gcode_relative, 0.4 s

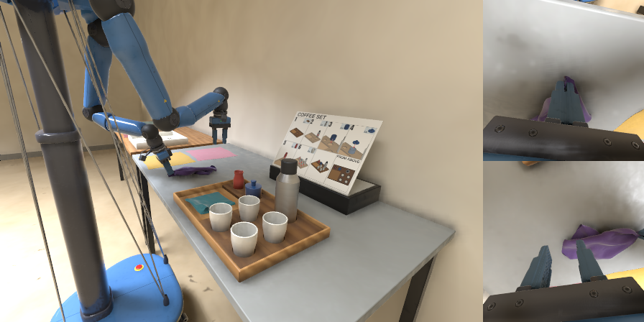R 505 -35 985, 0 7 -100, -100 10 1, 40. L 278 73 831, 34 0 -94, 1 100 0, 2. Base. Camera -16 -1034 1233, 52 80 -30, 84 -54 2

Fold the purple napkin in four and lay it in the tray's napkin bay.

T1 G91 G1 X-3.3 Y69.1 Z-6.5 A-3.1 B-0.1 C-3.1 S40.1
T2 G91 G1 X0.0 Y0.0 Z0.0 A0.0 B0.0 C0.0 S4.9
